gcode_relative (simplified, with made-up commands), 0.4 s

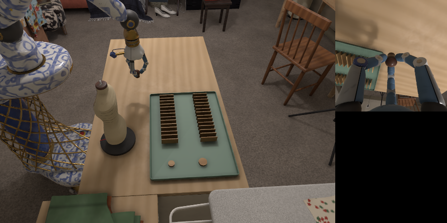R 544 -21 142, 0 0 -100, 25 97 0, 23, tips 0 -19 145, 17 9 146, -17 10 146. Base. Camera 638 -859 803, 4 66 -75, 100 -7 0

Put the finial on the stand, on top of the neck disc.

G91 G1 X-26.8 Y-64.7 Z83.2 A0.0 B-0.1 C8.0 S7.8
